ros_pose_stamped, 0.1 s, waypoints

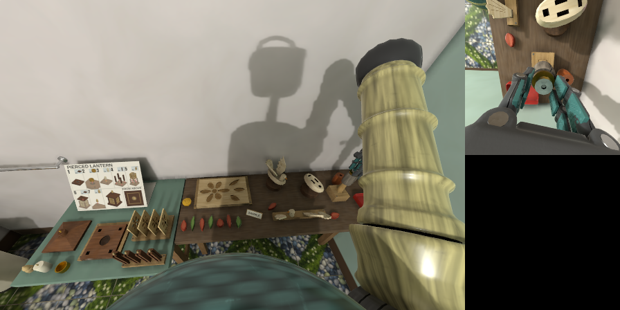R 635 -752 260, 1 0 -100, 96 -28 0, 40. Camera 132 -11 918, 72 -6 -69, -9 -100 0
pose: {position: {x: 0.6347, y: -0.7524, z: 0.2596}, orientation: {x: 0.799, y: 0.601, z: 0.003, w: 0.001}}
gripper: {position: 0.0400}

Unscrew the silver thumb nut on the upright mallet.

pose: {position: {x: 0.6353, y: -0.7517, z: 0.2601}, orientation: {x: 0.872, y: 0.489, z: 0.002, w: 0.001}}
